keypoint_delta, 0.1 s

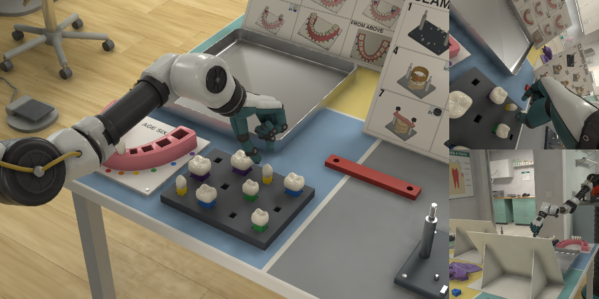R 50 798 1047, 26 95 -19, 58 0 81, 15, tips 15 26 125, 15 68 125, 6 43 74, -10 40 66, -21 39 59. Base. Camera 884, -1 60 80, 100 2 0

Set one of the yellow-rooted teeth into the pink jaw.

R505509499501498494506498502t500500500i500499500m500501500r500500500l500500500
